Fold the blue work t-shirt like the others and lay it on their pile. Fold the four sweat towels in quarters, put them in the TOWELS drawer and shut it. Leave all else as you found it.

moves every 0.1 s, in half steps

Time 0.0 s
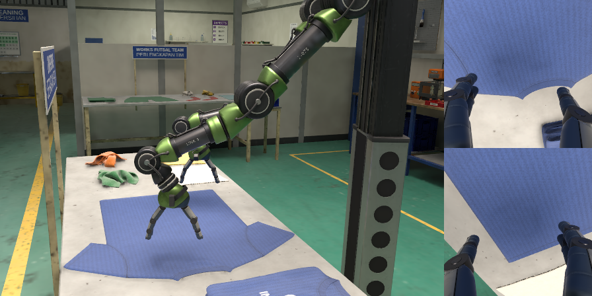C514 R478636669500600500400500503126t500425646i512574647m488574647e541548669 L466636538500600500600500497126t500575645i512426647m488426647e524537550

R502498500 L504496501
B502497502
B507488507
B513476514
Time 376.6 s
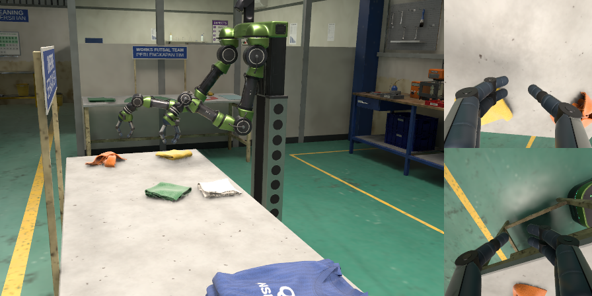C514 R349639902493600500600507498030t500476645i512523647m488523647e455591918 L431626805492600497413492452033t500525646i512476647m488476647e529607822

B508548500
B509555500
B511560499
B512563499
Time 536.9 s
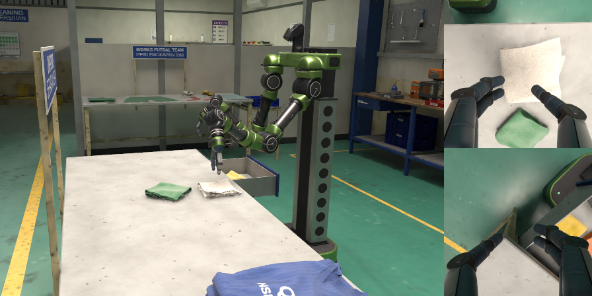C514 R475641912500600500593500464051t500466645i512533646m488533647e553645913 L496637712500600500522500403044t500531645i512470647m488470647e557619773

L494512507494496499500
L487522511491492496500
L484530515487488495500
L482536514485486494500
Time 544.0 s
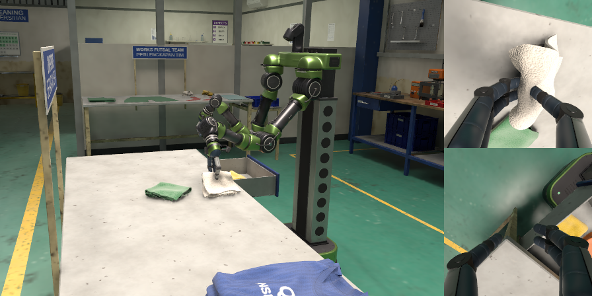C514 R474640914500600500593500463051t500466645i512533646m488533647e553644914 L494644711506599485535484408011t500525644i512497646m488498645e555619777

R498498510500504500500 L503450505502514500500
R497498512 L504446511501518502500
R497498514500504500500 L503444515501520502500m500517491
R496498516500504500500 L503444521501520502500
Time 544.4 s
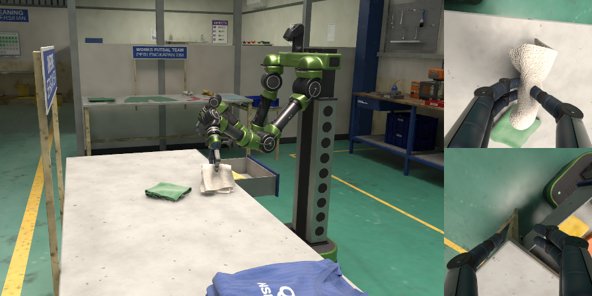C514 R474640916500600500592500461051t500466645i512533646m488533647e552644914 L494635712503599485525485404010t500525644i512497646m488498645e555619777

R496496518 L504446526502520500500
R496496518500504500500 L504454528502520500500
R494496517502504500500 L505462530501520502500
R493496519502504500500 L504472534501522502500
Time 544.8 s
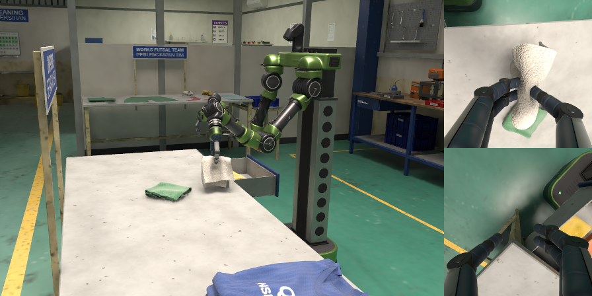C514 R472640919500600500591500459051t500466645i512533646m488533647e551644915 L494627717500599486514486402010t500524644i512497646m488498645e555620778

R493496519500506500500 L507480541502524500500
R495496521 L507484549502526499500
R493496521500506500500 L509486558502528499500
R492496523500506500500 L511488566502528500500
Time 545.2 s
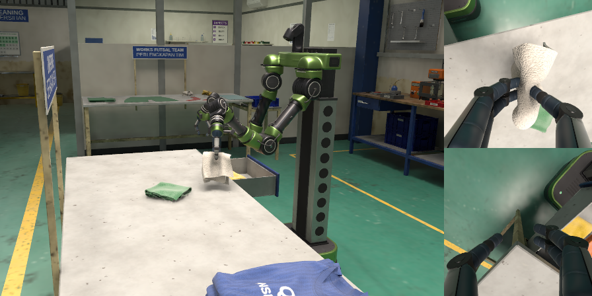C514 R471639922500600500590500456051t500466645i512533646m488533647e549643915 L495624726498599487499487401010t500524644i512497646m488498645e557623782

R492496523500506500500 L513488575502528500500
R492496523500506500500 L515490582502528500500
R492496523500506502500 L515488586502528499500
R492496525500506502500 L516490590502528499500
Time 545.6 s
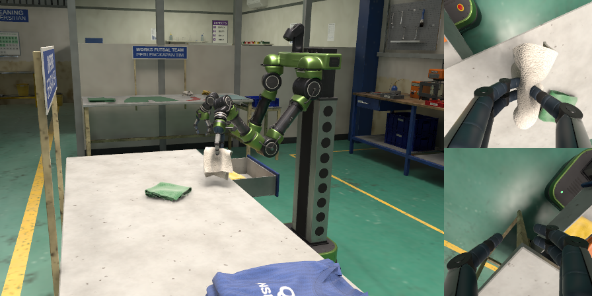C514 R469639926500600500588500452051t500466645i512533646m488533647e547643917 L497623740496599488483488402010t500524644i512497646m488498645e560628788

R492494525500506500500 L515492592502528499500
R492494523502506500500 L515494592502528499500
R492494523 L514496590502528499500
R493496521500504500500 L512496587502528499500
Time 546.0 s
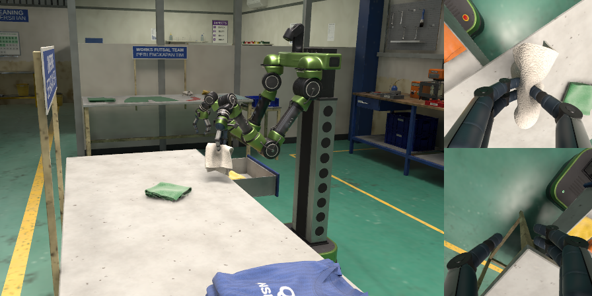C514 R468638930500600500586500450051t500466645i512533646m488533647e545642918 L499622755495599490467489406009t500524644i512497646m488498645e563632795

R493496521500504500500 L512498587502528499500
R493496521500506500500 L512498587502526500500
R493496521 L511500585502524500500
R496496516500504500500 L510498562502518500500
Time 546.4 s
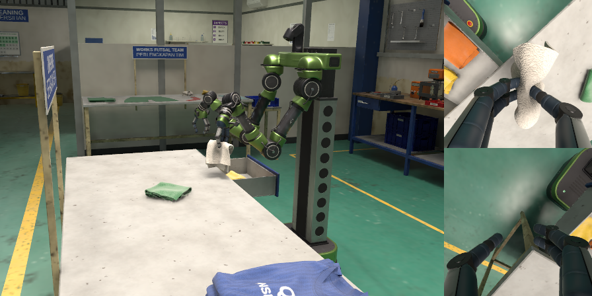C514 R466638934500600500585500447051t500466645i512533646m488533647e543641919 L501622770494599491454489412009t500523644i512497646m488498645e566634801

L506500534
hold
hold
L502498499500502500500
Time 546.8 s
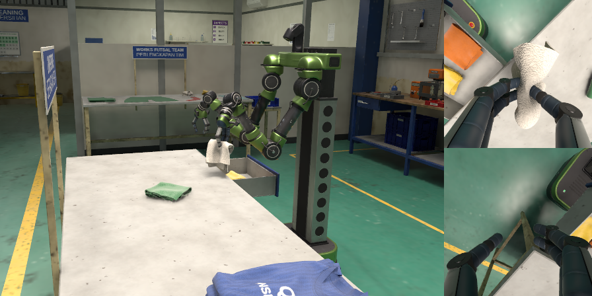C514 R466637934500600500585500447051t500466645i512533646m488533647e543641919 L501622773494599492451490413009t500523644i512497646m488498645e567635803

L502498499
hold
hold
hold
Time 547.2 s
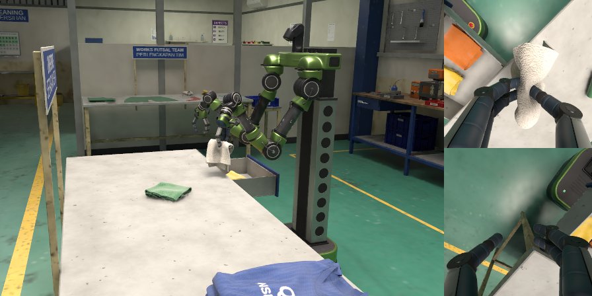C514 R466637934500600500585500447051t500466645i512533646m488533647e543641919 L501622773494599492451490414009t500523644i512497646m488498645e567635803

R503498497
hold
hold
hold
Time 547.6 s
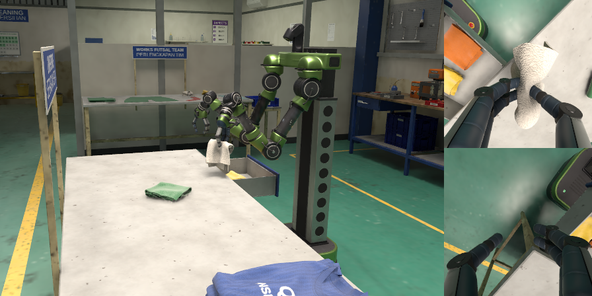C514 R466637934500600500585500447051t500466645i512533646m488533647e543641919 L501622773494599492451490414009t500523644i512497646m488498645e567635803

hold
hold
hold
R499498506500502502500 L505498530500510500500
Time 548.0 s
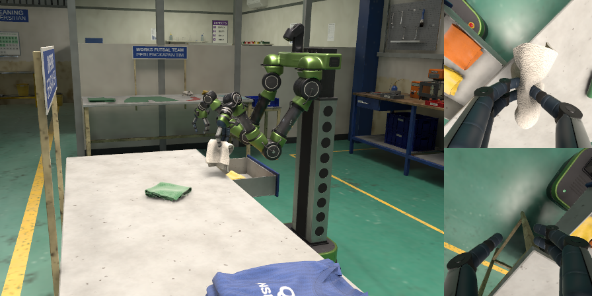C514 R466637934500600500585500447051t500466645i512533646m488533647e543641919 L501622773494599492451490414009t500523644i512497646m488498645e567635803

R495496513 L508498562500518500500
R493496519500504500500 L511498585500524500500
R493496521500504500500 L511498591500524500500m500517491
R495496519500506500500 L509498591500524500500
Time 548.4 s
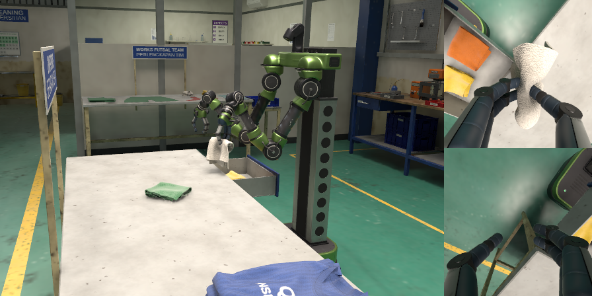C514 R465637937500600500583500445051t500466645i512533646m488533647e542641920 L503622787492599492440489421009t500523644i512498646m488498645e569637808

R494496517 L509500591500526500500
R494494517502506500500 L509500591502526500500
R494494515 L510500589502526500500
R496496516500506500500 L508498588502524500500
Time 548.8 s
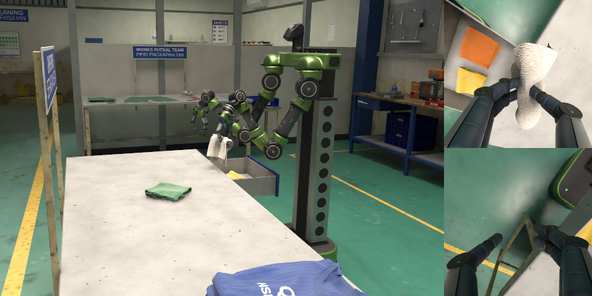C514 R463636940500600500582500442051t500466645i512533646m488533647e540640921 L504622803491599494429490430009t500523644i512498646m488498645e571638814

R497496514 L508498586500524500500
R497496512500504500500 L506498586500522500500
R498496510 L506500586500520500500
R498496510 L506502588500518500500
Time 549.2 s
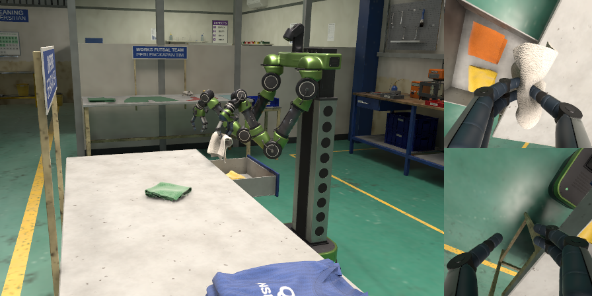C514 R463636942500600500580500441051t500466645i512533646m488533647e539639922 L504622818491599494421489440008t500523644i512498646m488498645e573638820

R498496510500502502500 L505504592500518500500
R498496510 L504506594500518500500
R498496510500504500500 L504506594500516502500
R498496508 L503508591500516502500
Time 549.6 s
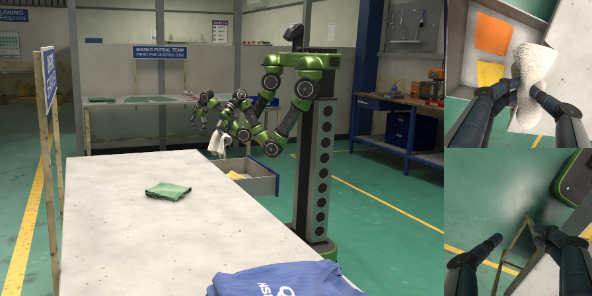C514 R462636944500600500580500439051t500466645i512533646m488533647e538639923 L505623834490599495416489448008t500523644i512498646m488498645e574638826

R498496508 L503510589500516502500
R501498506500502500500 L503512583500518500500
R501498506 L504512579500518500500
R501498504 L504514569502516500500
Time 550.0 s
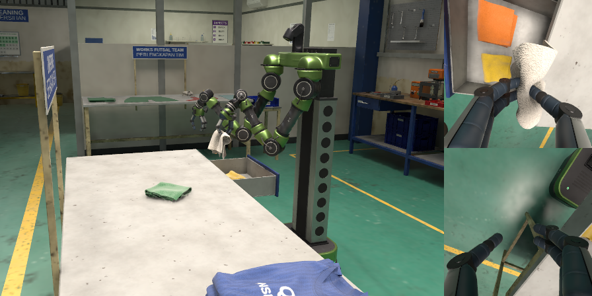C514 R461636946500600500579500438051t500466645i512533646m488533647e537638923 L505625849489599495411488456008t500523644i512498646m488498645e576638832

R499496504502502500500 L504516561501516502500
L505518548500514502500
R500496502500502500500 L503518540500512502500
L503524532500510502500
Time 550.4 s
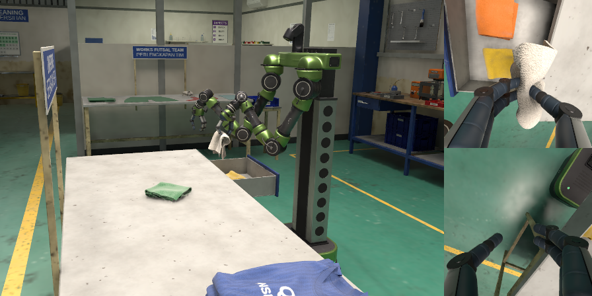C514 R461636946500600500578500438051t500466645i512533646m488533647e537638924 L505629857488599496408487463008t500523644i512498646m488498645e578638834

R501498502 L504530528500508502500m500517491
L505536524
L506538520500504502500
R502498500 L505538515499504504500
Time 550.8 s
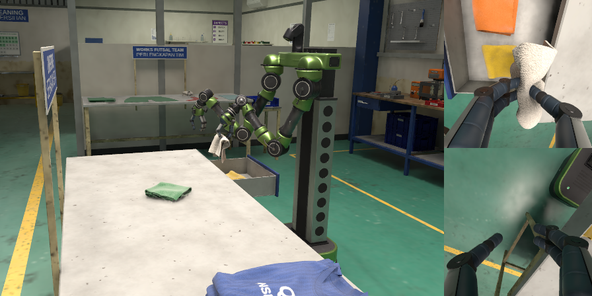C514 R461636947500600500578500438051t500466645i512533646m488533647e537638924 L505635861487599496407486465008t500523644i512498646m488498645e581639834

L505540514
L504540511500504502500
R502496500 L502536509500504502500
R502496500500502502500 L503532505
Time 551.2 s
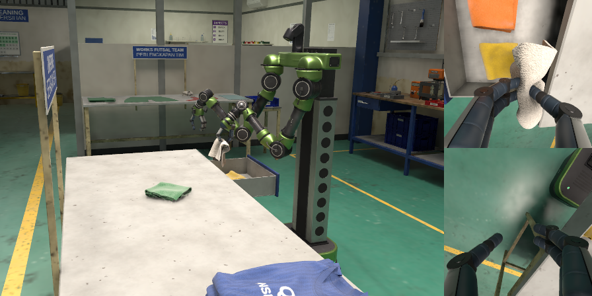C514 R461636947500600500578500438051t500466645i512533646m488533647e537638924 L506642863486599495407485467008t500523644i512498646m488499645e585641832

L503528503500504502500
L504526501
L502522500
hold
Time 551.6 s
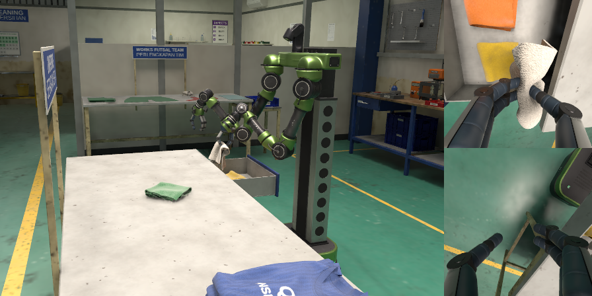C514 R461635947500600500578500437051t500466645i512533646m488533647e537638924 L506646864485599495407485468008t500523644i512498646m488499645e588642830

hold
hold
hold
hold
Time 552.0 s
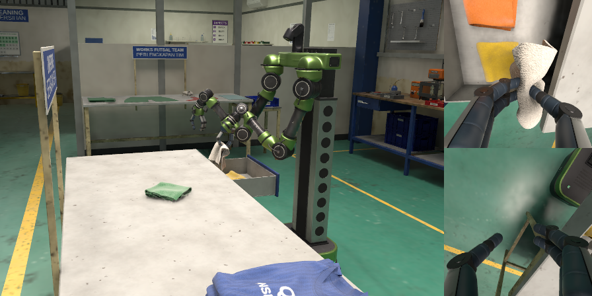C514 R461635947500600500578500437051t500466645i512533646m488533647e537638924 L506647864485599495407485468008t500523644i512498646m488499645e588643830

hold
L503498497
hold
hold
